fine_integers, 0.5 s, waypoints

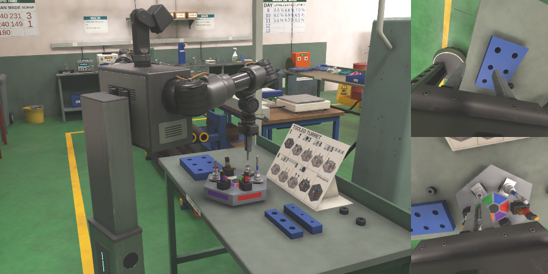R 569 -30 192, 0 0 -100, -26 -97 0, 9. L 470 400 232, 0 0 -100, 96 -27 0, 58. Base. Camera -721 -1260 751, 62 74 -27, 76 -65 -2
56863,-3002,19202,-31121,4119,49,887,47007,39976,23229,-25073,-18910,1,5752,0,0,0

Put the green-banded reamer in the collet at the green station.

56925,-2961,18877,-31126,4118,22,0,46972,40081,23188,-25076,-18913,8,5752,-1,0,1
